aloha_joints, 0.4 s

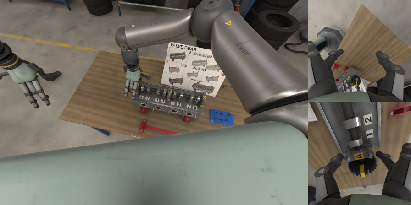R joints 94 -2 -115 74 -67 10 16, 540 42 184, 0 0 -100, -88 48 0, 83, tips 0 -51 145, 23 99 132, 0 49 147, -23 99 132. L joints 124 65 -129 100 -80 12 -49, 490 453 315, 0 1 -100, 99 17 0, 83, tips 0 52 145, 23 -102 130, 0 -49 146, -23 -102 129. Torso joints 855. Base. Camera 118 -5 780, 44 -6 -90, -13 -99 0
[2.166, 1.138, -2.257, 1.742, -1.401, 0.203, -0.863, 0.66, 0.000, 0.052, 0.145, 0.023, -0.102, 0.130, 0.000, -0.049, 0.146, -0.023, -0.102, 0.129, 1.637, -0.029, -2.008, 1.295, -1.162, 0.181, 0.278, 0.66, 0.000, -0.051, 0.145, 0.023, 0.099, 0.132, 0.000, 0.049, 0.147, -0.023, 0.099, 0.132, 0.855, 0.000, 0.000, 0.000]

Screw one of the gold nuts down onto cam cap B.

[2.167, 1.139, -2.257, 1.743, -1.401, 0.202, -0.862, 0.67, 0.000, 0.052, 0.145, 0.023, -0.102, 0.130, 0.000, -0.049, 0.146, -0.023, -0.102, 0.130, 1.654, -0.017, -1.995, 1.319, -1.176, 0.185, 0.287, 0.67, 0.000, -0.052, 0.145, 0.023, 0.102, 0.129, 0.000, 0.050, 0.147, -0.023, 0.102, 0.129, 0.855, 0.000, 0.000, 0.000]
